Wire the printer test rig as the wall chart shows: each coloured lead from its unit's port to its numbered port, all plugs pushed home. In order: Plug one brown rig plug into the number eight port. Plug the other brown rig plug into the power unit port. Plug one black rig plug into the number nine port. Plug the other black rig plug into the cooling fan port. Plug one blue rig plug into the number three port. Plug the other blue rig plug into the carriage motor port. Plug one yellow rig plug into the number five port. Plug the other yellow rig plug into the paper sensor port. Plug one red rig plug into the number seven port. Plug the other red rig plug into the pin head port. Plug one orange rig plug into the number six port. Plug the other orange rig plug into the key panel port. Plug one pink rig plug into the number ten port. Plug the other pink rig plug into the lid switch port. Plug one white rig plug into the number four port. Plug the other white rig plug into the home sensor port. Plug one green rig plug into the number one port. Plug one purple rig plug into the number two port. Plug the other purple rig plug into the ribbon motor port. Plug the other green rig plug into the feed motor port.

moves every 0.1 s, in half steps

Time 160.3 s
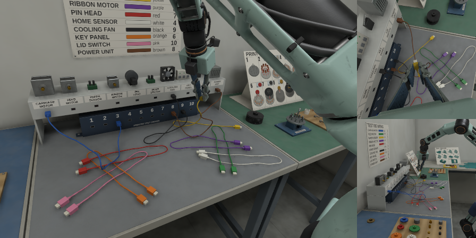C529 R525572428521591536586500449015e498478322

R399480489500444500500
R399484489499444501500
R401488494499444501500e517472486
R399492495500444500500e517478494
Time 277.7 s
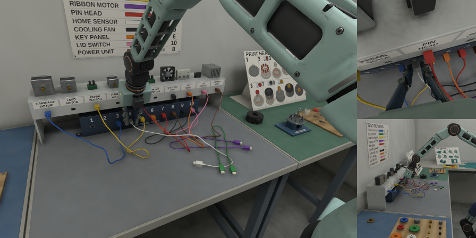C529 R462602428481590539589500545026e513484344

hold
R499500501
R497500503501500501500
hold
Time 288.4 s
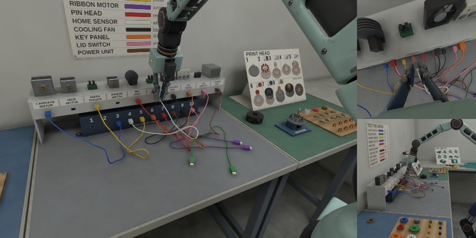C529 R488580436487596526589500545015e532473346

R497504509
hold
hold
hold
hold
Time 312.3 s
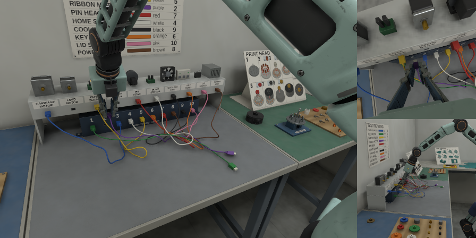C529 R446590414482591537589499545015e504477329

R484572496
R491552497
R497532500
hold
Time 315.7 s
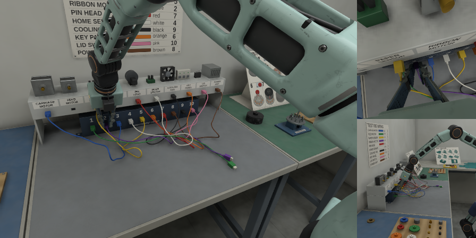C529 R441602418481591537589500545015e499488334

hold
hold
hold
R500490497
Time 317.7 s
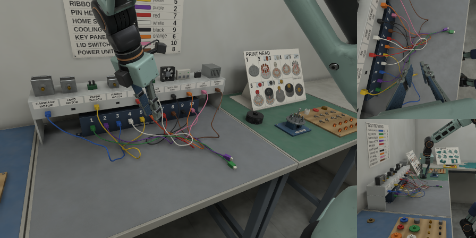C529 R489572389525593527573500432026e500463299

R582506495497564503500
R583508500499564501500
R585510501499562501500
R586512508499562501500
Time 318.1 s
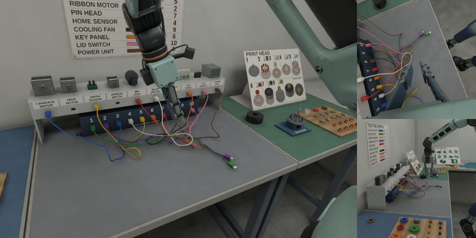C529 R507574388533594511532500405026e500466305

R588514510499562501500
R587518514499560504500
R589522517500562503500
R588528518500560503500
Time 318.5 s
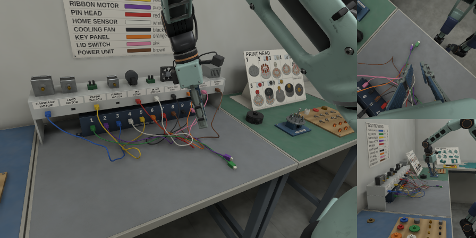C529 R527578391532594495485500401026e501470317

R581534520500556503500
R573536520503550503500
R558542517501540501500
R541542512501526501500
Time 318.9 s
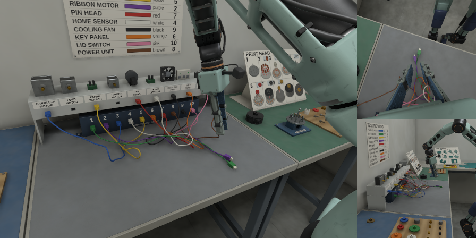C529 R543586394526595484449499414026e505477331

R521538509
R509526503
R501512501
hold
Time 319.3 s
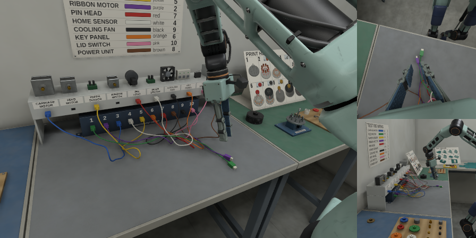C529 R546592396525595483445499417026e506481335

R500498500500500500500
hold
hold
hold
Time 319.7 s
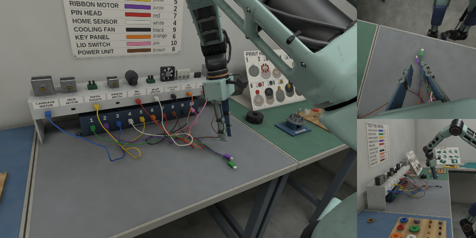C529 R546592396525595483445499417026e506480335

R513500495500500497500
R525502488497500494500
R535508484491502486500
R539514482484502476500
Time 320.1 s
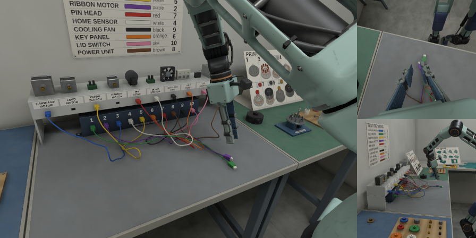C529 R552593393532592478444500417026e505482336

R534522485480502469500
R525528488478504468500
R520540491481504471500
R517548494485502478500
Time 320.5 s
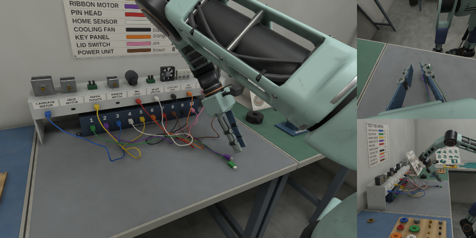C529 R557600390551578464442500418026e500500342

R513548495493500487500
R506544497
R501534499500500500500
R499522499
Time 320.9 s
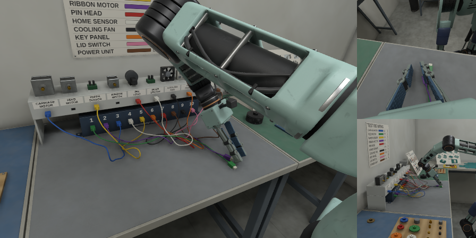C529 R558608390553575462442500419026e499509345

R494512492e491508495
R490504485
R488500483
R487500485
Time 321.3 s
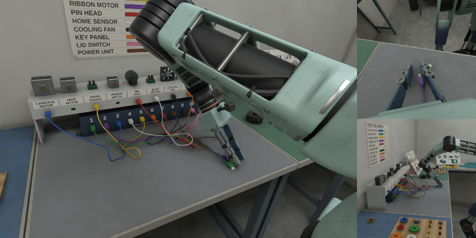C529 R556609387553576462442500418026e497509343

R484500490
R483500498
R487500507
R489500514
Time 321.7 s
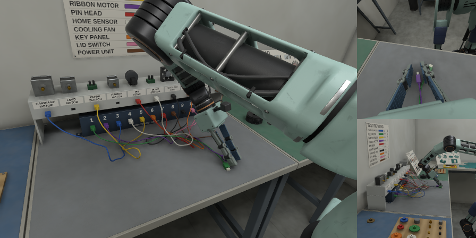C529 R553609387553576462442500418026e496509341

R486500517
R485500516
R482502513
R482502513
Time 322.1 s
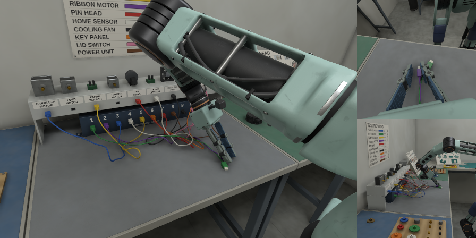C529 R550609391553576462442500418026e496511343

R485500513
R489500512
R495500509
hold
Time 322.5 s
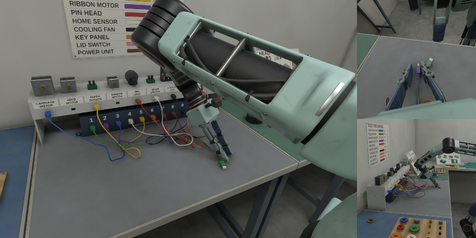C529 R548609393553576462442500418026e497513344

hold
R500500500
hold
hold
R500500500500500500474
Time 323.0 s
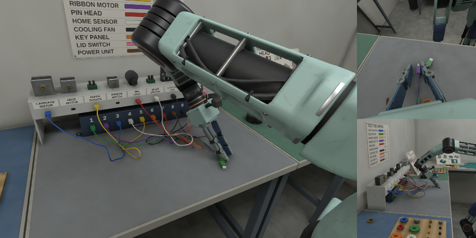C529 R548609393553576462442500418026e497513344

hold
hold
hold
hold
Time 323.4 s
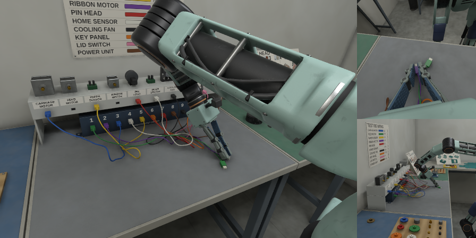C529 R548609393553576462442500418011e497513344

hold
R499500499
R497498497
R504496496
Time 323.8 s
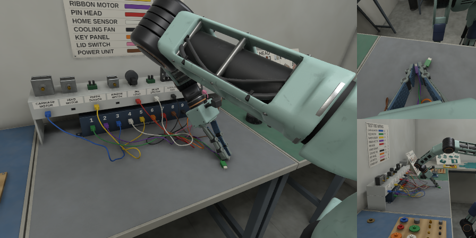C529 R547609392553576462442500418011e497512344

R517494494
R525496494
R525502494
R518504495
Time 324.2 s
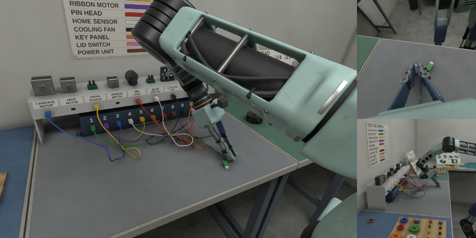C529 R552609391553576462442500419011e497511344

R508502497
R503500500
hold
hold
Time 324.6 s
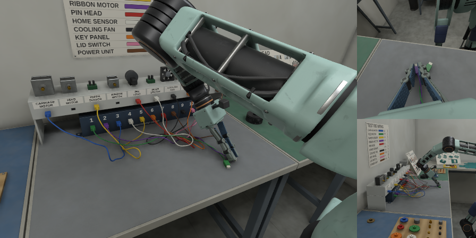C529 R553609391553576462442500418011e497511344

hold
R500500500500500500515
hold
hold
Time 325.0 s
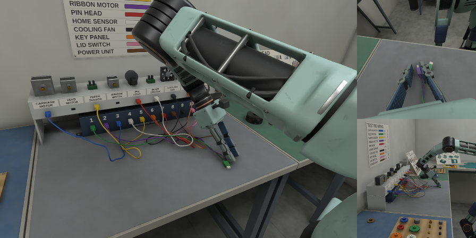C529 R553609391553576462442500418026e497511344

hold
hold
hold
hold
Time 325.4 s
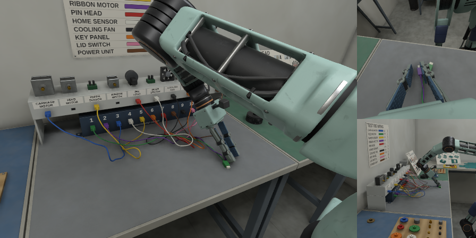C529 R553609391553576462442500418026e497511344

R496502502
R492500506499500499500
R486500509
R487500507499500499500
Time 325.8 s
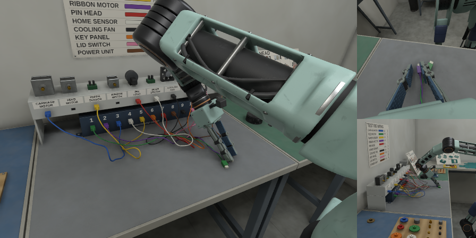C529 R551609392554575462442500418026e498512344

R492500506
hold
hold
hold
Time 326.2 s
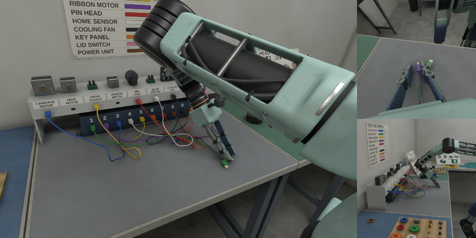C529 R550609393554575461442500418026e498513345

hold
R497500497500508500500
R491500495500514500500
R490502499500512500500
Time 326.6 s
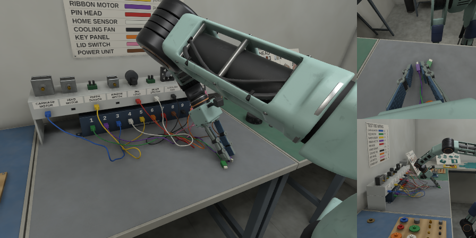C529 R549609392552575458437500422026e499513346

R490502502500508500500
R493500502
R497500500
R499500501
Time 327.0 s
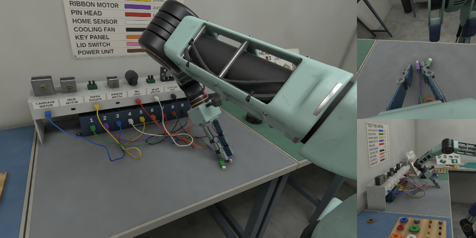C529 R548609392550575457435500424026e499514347

hold
hold
hold
R500500500500500500474
hold
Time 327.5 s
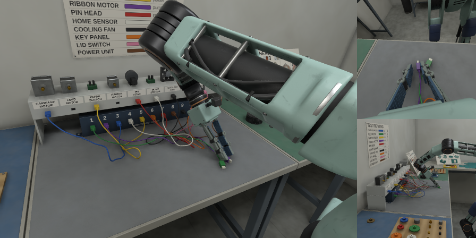C529 R548609392550575457435500424024e500514347

hold
hold
hold
hold
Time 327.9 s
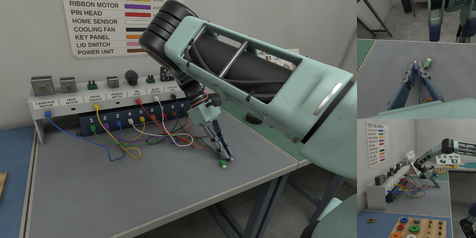C529 R548609393550575457435500424011e500514347

R497492497
R491476492
R475464476
R451462456
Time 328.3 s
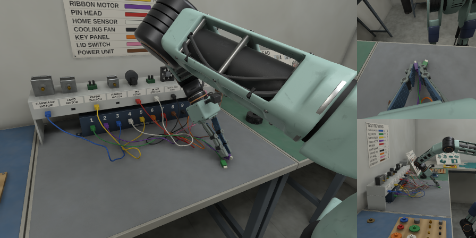C529 R545605390550575457435500424011e498510344

R431464445499490499500
R422474445499472499500
R421482449499456499500
R426484456499444499500
